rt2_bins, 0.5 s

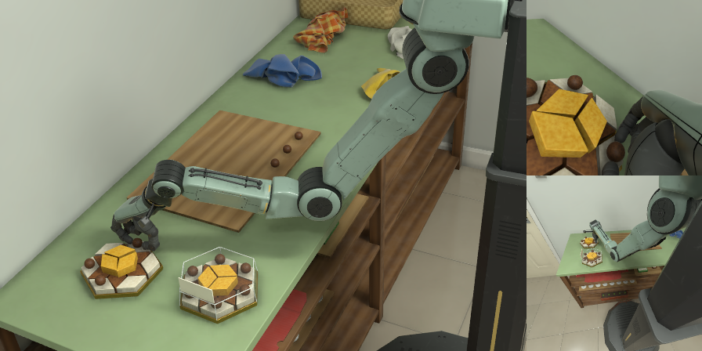R 736 242 805, 0 0 -100, 100 -8 0, 17, tips 23 30 129, 23 80 130, 8 52 82, -13 49 72. Base. Camera -228 1336 1996, 39 -72 -58, -90 -42 -8

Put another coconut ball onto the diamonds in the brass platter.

0 128 128 135 128 128 128 214 128 129 128 128 128 128 128 128 132 128 128 132 128 128 128
